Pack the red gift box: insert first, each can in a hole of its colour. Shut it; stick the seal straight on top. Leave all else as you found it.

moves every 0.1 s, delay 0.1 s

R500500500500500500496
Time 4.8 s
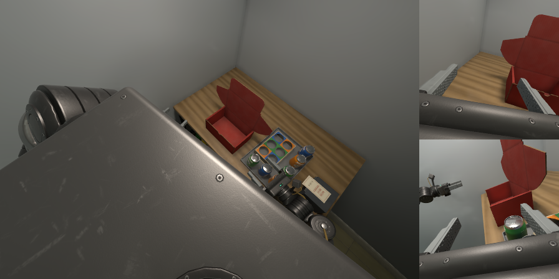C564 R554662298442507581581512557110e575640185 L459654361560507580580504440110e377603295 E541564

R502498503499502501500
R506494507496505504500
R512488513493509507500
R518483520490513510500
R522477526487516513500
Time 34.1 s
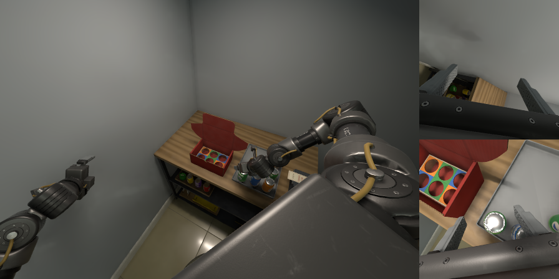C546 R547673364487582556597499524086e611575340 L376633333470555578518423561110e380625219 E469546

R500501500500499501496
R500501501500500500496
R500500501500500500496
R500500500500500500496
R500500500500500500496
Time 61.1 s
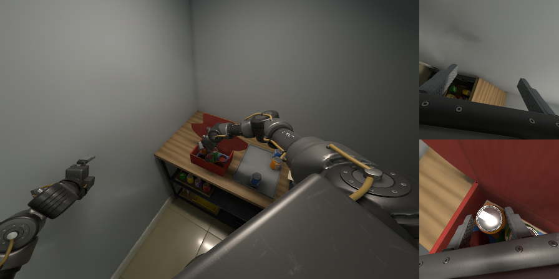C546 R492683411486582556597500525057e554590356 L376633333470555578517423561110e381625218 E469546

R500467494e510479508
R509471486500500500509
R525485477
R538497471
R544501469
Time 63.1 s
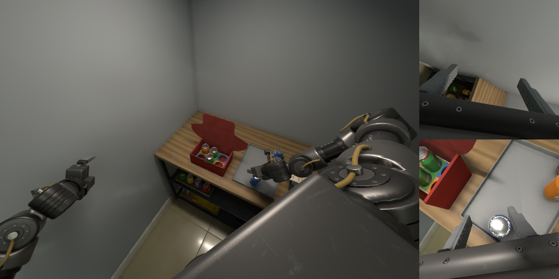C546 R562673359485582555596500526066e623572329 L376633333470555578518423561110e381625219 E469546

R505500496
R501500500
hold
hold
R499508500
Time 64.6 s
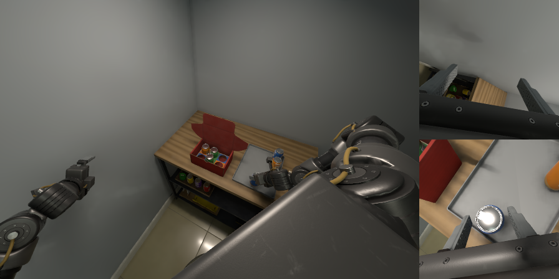C546 R565685357485582555596500526066e621579330 L376633333470555578517423561110e381625218 E469546

R500499499500500500494
R500499499500500500494
hold
R500500500500500500494
hold
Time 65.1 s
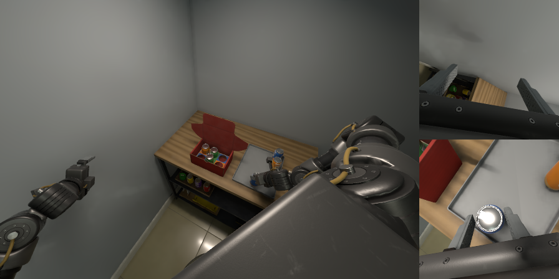C546 R565684357485582555596500526052e621579330 L376633333470555578518423561110e381625218 E469546

R500500500500500500494
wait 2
R500491500
R500480501
R499467502
R496458503
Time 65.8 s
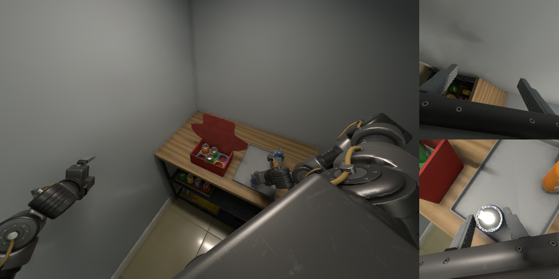C546 R565677357485582555596500526052e624574328 L376634333470555578518423561110e381625218 E469546

R489456508500499500500
R481459515
R472468523500498500500
R466479529500498500500e480502522
R462489532500498500500e470505532
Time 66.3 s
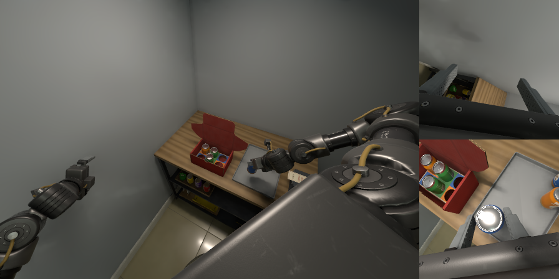C546 R553658366483582555596500529052e623566331 L376633333470555578518423561110e381625219 E469546

R461495533500498499500e465507535
R460498532500498499500
R460499532500498500500
R461499531500498500500
R462500531500498500500
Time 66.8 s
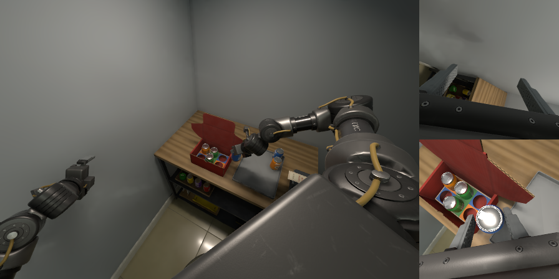C546 R535657382482582554595500532052e608569344 L376633333470555578517423561110e381625218 E469546

R465503529501498500500
R472508524501498500500
R482517517
R493524510
R499524505
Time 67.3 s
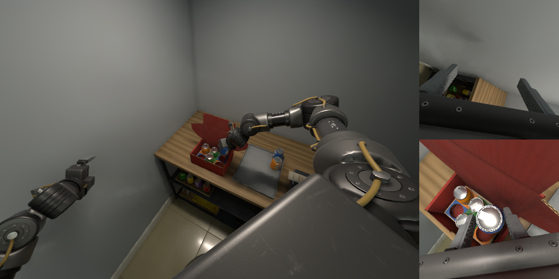C546 R520664395480582554594500535052e591576352 L376633333470555578517423561110e381625218 E469546

R502518502e496507500
R502510500
hold
hold
hold
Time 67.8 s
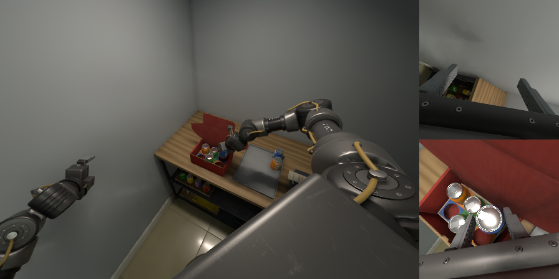C546 R520669396480582554594500535052e590578352 L376633333470555578517423561110e381625218 E469546

R500508500
R500517500
R500519499
R500517499
R500517499
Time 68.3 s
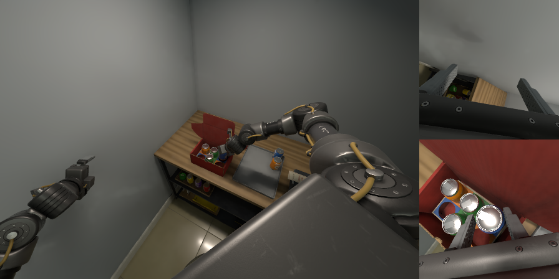C546 R520677396480582554594500535052e588582352 L376633333470555578517423561110e381625218 E469546

R500519499
R500517499
R500512500
R500506500
hold
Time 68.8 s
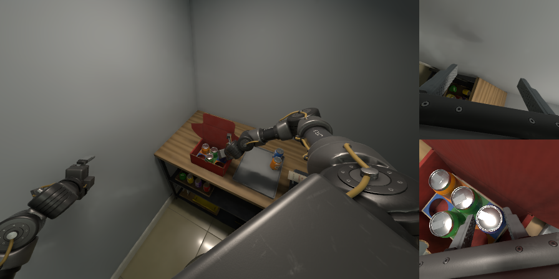C546 R520684396480582554594500535052e585587351 L376633333470555578517423561110e381625218 E469546

hold
hold
R500500500500500500510
R500500500500500500505
hold
hold
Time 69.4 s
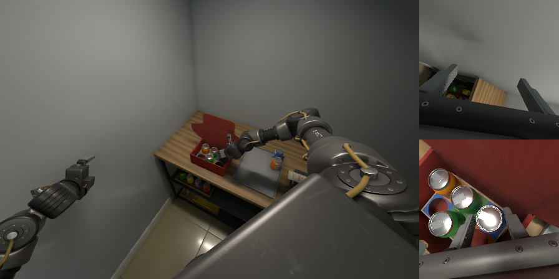C546 R520684396480582554594500535058e585587351 L376633333470555578518423561110e381625219 E469546

R500498500
R500489500
R501479499500500500509
R502470494
R505467487
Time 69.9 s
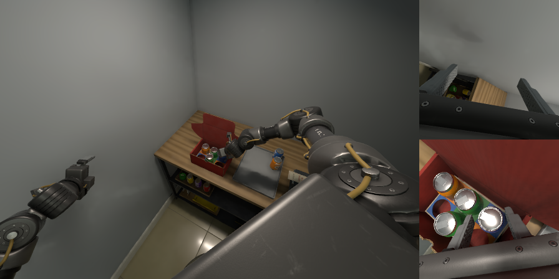C546 R520678395480582554594500535060e589582351 L376633333470555578517423561110e381625218 E469546

R520478477e526483493
R535492470499501500500e535487486
R545500470498503500500e538490481
R549501472498504500500
R549501475499505500500
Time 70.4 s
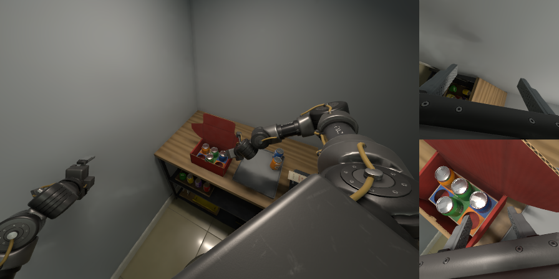C546 R536671382482583553595500532066e606576344 L376633333470555578518423561110e381625219 E469546

R549501477499505500500
R551500485498505499500
R553500493498505499500
R552500506498505500500
R551501516498505500500
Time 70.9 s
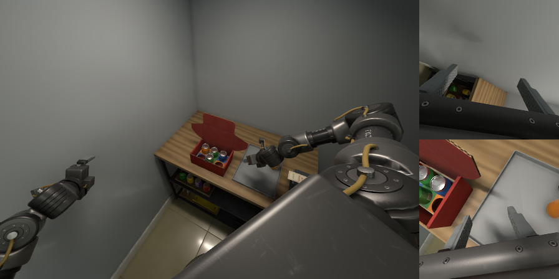C546 R560671375487584553597500524066e621570333 L376633333470555578517423561110e381625219 E469546

R549500524498505500500
R548500527498505499500
R546500529499505499500
R546500529499506500500
R547500528498506500500
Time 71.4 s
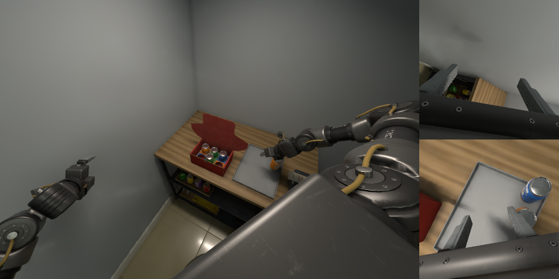C546 R589671388493586551599500514066e628563326 L376633333470555578517423561110e381625219 E469546

R546500528498505499500
R543500526499504499500
R536500522499504500500
R520503512499503500500
R504506502500502499500
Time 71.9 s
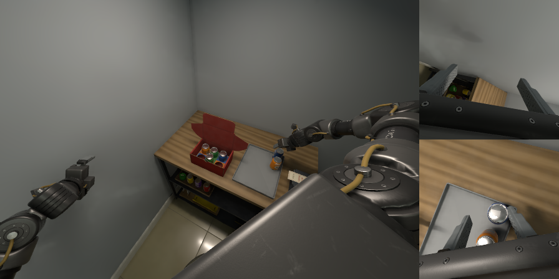C546 R609671401496587549600501506066e627564327 L376633333470555578518423561110e381625218 E469546

R498505497
R498502498
R499500499500500500500
R500500500
hold
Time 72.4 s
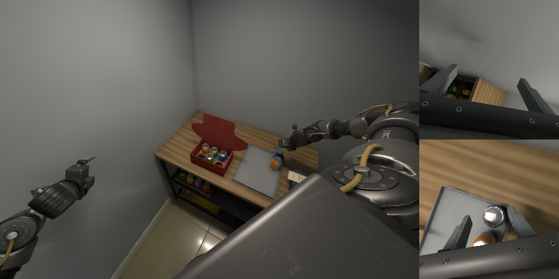C546 R611673401498588548600500504066e626565328 L376633333470555578517423561110e381625219 E469546

R500501500
R501507501
R503515501e492508509
R503519501
R501519502
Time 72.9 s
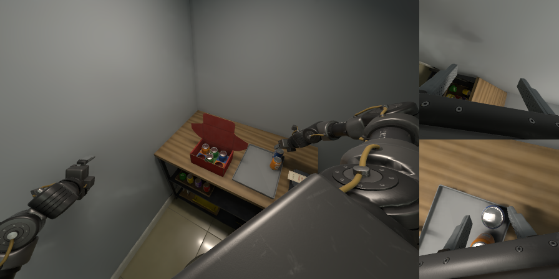C546 R611676401498588548600500504066e625567329 L376633333470555578518423561110e381625219 E469546

R501517500
R500514500
R500507499
R500502499
hold
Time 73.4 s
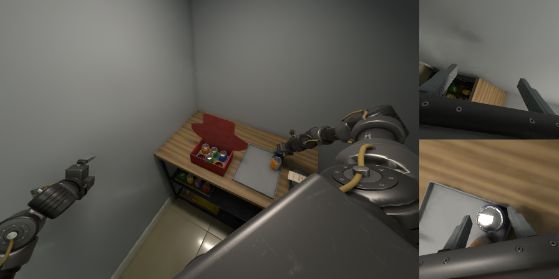C546 R612684402498588548600500505066e621572332 L376633333470555578518423561110e381625219 E469546

R500500500500500500494
R500500500
hold
R500499500500500500494
hold
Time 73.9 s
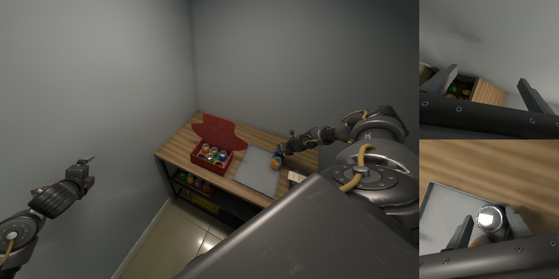C546 R612684402498588548600500504054e621572332 L376633333470555578518423561110e381625219 E469546

R500500500500500500494
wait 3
R500500500500500500494
hold
hold
R500490500
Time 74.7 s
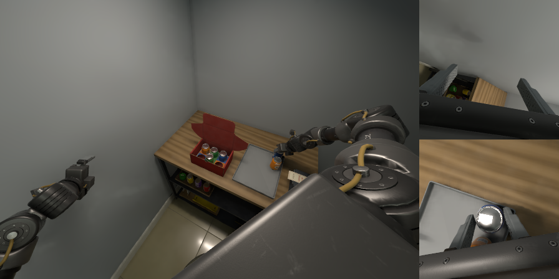C546 R612684402498588548600500505052e621572332 L376633333470555578518423561110e381625219 E469546

R500478500
R498464499
R493455497
R484453492
R473458488
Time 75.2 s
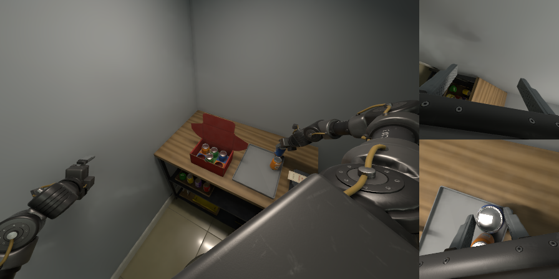C546 R611671401498588548600500504052e627563327 L376633333470555578518423561110e381625218 E469546

R462469484500499500500
R455481482500498500500
R451491480500498500500
R449497479500498500500
R450500478500498501500
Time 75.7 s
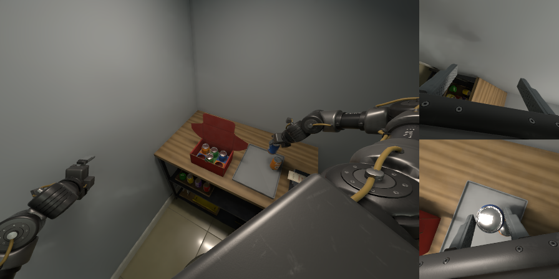C546 R591657392497587549600500506052e630559323 L376633333470555578518423561110e381625219 E469546

R450500478500498501500
R450500478500498500500
R450500480500498500500e475509526
R449500484500498500500e469510530
R447499489500498500500
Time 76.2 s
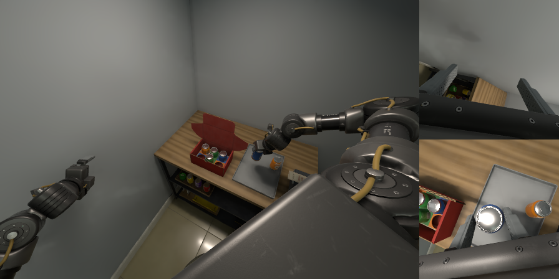C546 R562657380495587549599500510052e618565337 L376633333469555578518423561110e381625219 E469546

R447500496499498500500
R446499504
R447499511500499500500
R448499515
R450500517500498500500
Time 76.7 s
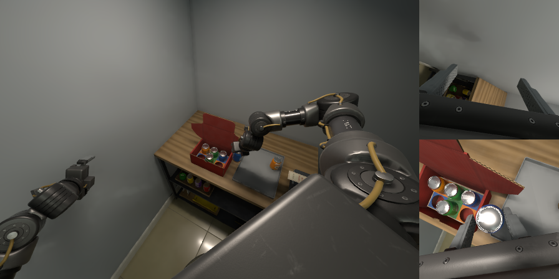C546 R533657381494587548599500513052e592571353 L376633333470555578517423561110e381625218 E469546

R449499517e452503519
R450499517500498500500e450502515
R449499517e450503512
R449498518501499500500e451503509
R450499517501498500500e453502506
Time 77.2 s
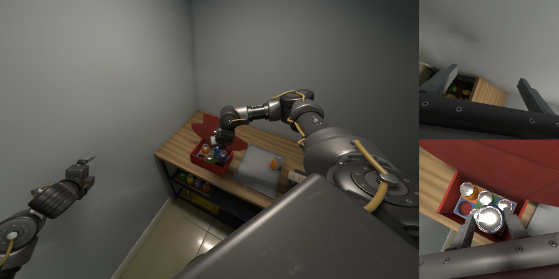C546 R506657391493588547599500516052e566573360 L376633333469555578517423561110e381625218 E469546

R454502515
R460506513500499501500
R473516509
R486525505
R496526502
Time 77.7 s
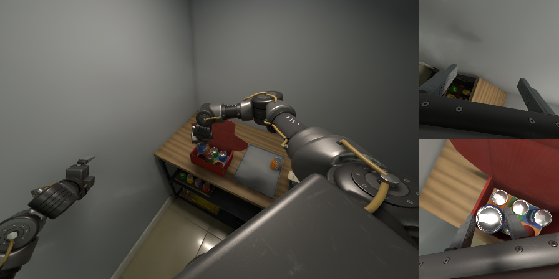C546 R486662398492588547598500517052e548578360 L376633333470555578517423561110e381625219 E469546

R500520501
R502510500
R501502499
hold
hold
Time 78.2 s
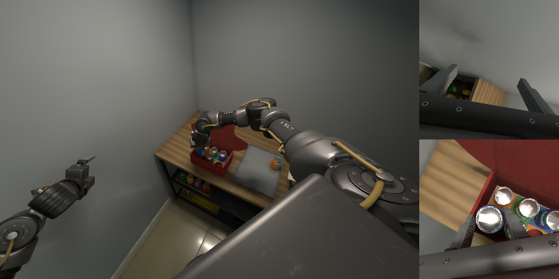C546 R485669398491587548598500517052e547581359 L376633333470555578518423561110e381625218 E469546

R501509499
R501518498
R501520498
R500516499
R500518499
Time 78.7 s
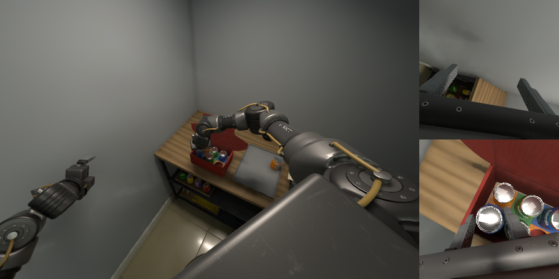C546 R485675398491587548598500517052e546584358 L376633333470555578518423561110e381625218 E469546

R500519500
R501518500
R501513499
R500506499
hold
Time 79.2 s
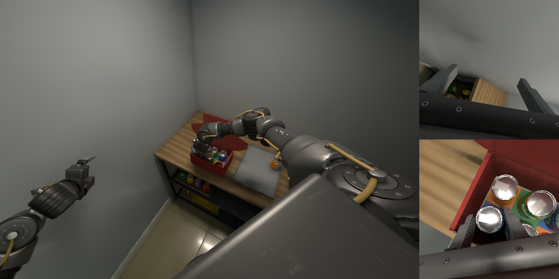C546 R485684398491587548598500517052e545590356 L376633333470555578517423561110e381625218 E469546

hold
hold
R500501500500500500510
R500501500500500500505
hold
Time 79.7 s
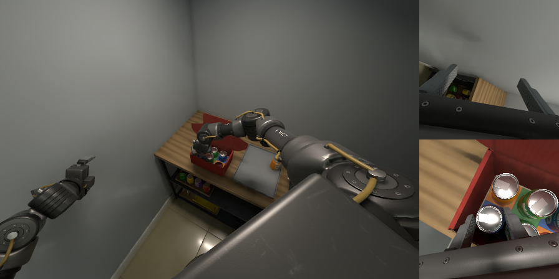C546 R485685398491587548598500518052e544590356 L376633333470555578517423561110e381625219 E469546

hold
R500498501
R500488500
R501478500500500500509
R505470498
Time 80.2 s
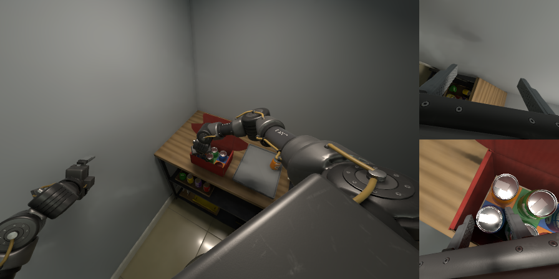C546 R485682397491587548598500517057e546588357 L376633333470555578517423561110e381625218 E469546

R512467496e516477509
R529478490500501499500e529484506
R544492485e542491502
R552500483500502500500
R553500483
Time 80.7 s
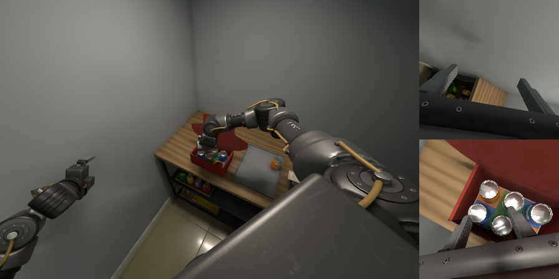C546 R499671393492587548599499517066e563580359 L376633333470555578517423561110e381625219 E469546

R552501481499501500500
R551501481499502500500
R552500482
R552500482500501500500
R552500483500502500500
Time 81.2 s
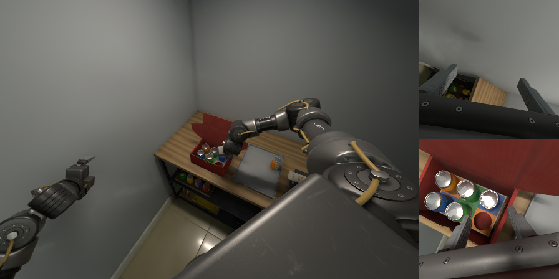C546 R524671384493587548599500514066e585578354 L376633333470555578517423561110e381625218 E469546

R552500484
R553501488500502500500
R553501492
R554501498500501500500
R553501503500502500500
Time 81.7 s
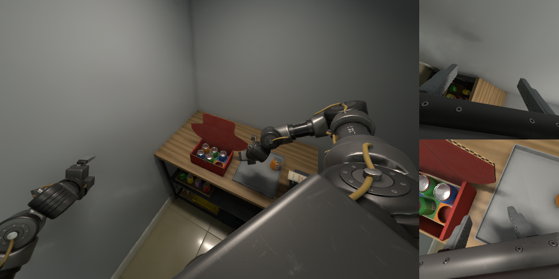C546 R552671377495587548599500511066e610573342 L376633333470555578518423561110e381625218 E469546

R554502507500502500500
R554502509500502500500
R553502509500502500500
R552501509500502500500
R549501509
